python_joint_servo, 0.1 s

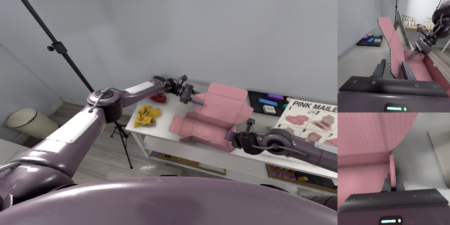R joints 89 91 -127 132 -31 -48 -54, 384 -351 24, 51 -18 -84, -34 -94 0, 10. L joints 73 0 -99 39 -20 62 -127, 555 -190 131, -29 -93 -24, -95 30 0, 44. Torso joints 691. Base. Head 0 54. Camera 124 0 612, 58 0 -81, 0 -100 0
right.servo_j([1.550, 1.593, -2.217, 2.297, -0.533, -0.836, -0.942])
right.gripper.move(0.010)
left.servo_j([1.280, 0.000, -1.733, 0.685, -0.348, 1.075, -2.209])
left.gripper.move(0.044)
torso.move(0.691)
base.move(0.000, 0.000, 0.000)
head.move(0.001, 0.949)

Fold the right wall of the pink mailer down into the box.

right.servo_j([1.515, 1.586, -2.252, 2.282, -0.387, -0.859, -1.073])
right.gripper.move(0.008)
left.servo_j([1.279, -0.007, -1.733, 0.675, -0.346, 1.074, -2.207])
torso.move(0.690)
